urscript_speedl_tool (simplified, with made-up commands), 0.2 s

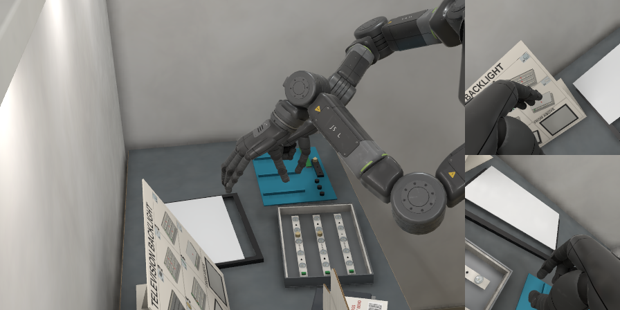R 99 911 1675, -4 100 1, -100 -4 -5, 8, tips 15 30 124, 16 64 125, 6 43 73, -10 40 65, -22 40 59. L 11 773 1382, 0 100 0, 100 0 9, 96, tips 15 12 123, 21 -106 124, 4 -106 125, -13 -107 122, -28 -104 102. Base. Camera 1827, -2 46 89, 100 5 0

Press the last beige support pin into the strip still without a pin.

right: speedl(in_tool([-0.275, -0.015, 0.003, 0.01, 0.02, -0.06]), a=5)
right: rq_move(233)
right: set_thumb([0.000, 0.000, 0.000])
right: set_index([0.000, 0.000, 0.000])
right: set_middle([0.001, 0.006, 0.005])
right: set_ring([0.000, 0.000, 0.000])
right: set_little([0.000, 0.000, 0.000])
left: speedl(in_tool([0.000, 0.000, 0.000, 0.00, 0.00, 0.00]), a=5)
left: rq_move(0)
left: set_thumb([0.000, 0.000, 0.000])
left: set_index([0.000, 0.000, 0.000])
left: set_middle([0.000, 0.000, 0.000])
left: set_ring([0.000, 0.000, 0.000])
left: set_little([0.000, 0.000, 0.000])
set_base([0.000, 0.000, 0.00])
